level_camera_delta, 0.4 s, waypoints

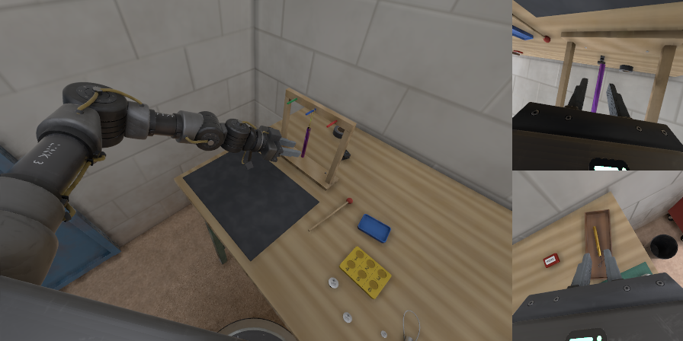R 904 430 -135, 53 81 25, 43 0 -90, 24. L 122 485 518, 88 43 20, -23 0 97, 36. Camera 597, 0 75 66, 100 0 0

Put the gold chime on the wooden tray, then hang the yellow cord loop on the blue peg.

R500499500500500500500 L446488466500500500500
